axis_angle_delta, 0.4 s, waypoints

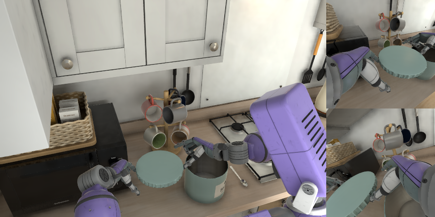R 500 188 177, 12 85 -51, 99 -4 16, 63, tips 18 -7 124, 15 98 126, 6 43 74, -10 40 66. L 440 387 169, -1 -55 -84, -99 14 -9, 59, tips 15 4 125, 14 -97 125, 6 -44 74, -10 -40 66. Camera -214 497 877, 81 -27 -53, -32 -95 0

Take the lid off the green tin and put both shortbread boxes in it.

right position: 0.1 4.4 -1.8; rotation: -0.74 0.26 0.62 13.0; gripper: 4.5; thumb: 0.8 1.4 0.2; index: 0.1 0.0 0.0; middle: 0.0 0.0 0.0; ring: 0.0 0.0 0.0
left position: -1.5 2.6 -1.7; rotation: -0.69 0.61 0.41 2.4; gripper: 5.5; thumb: 0.0 0.0 0.0; index: 0.8 0.8 0.2; middle: 0.0 0.0 0.0; ring: 0.0 0.0 0.0
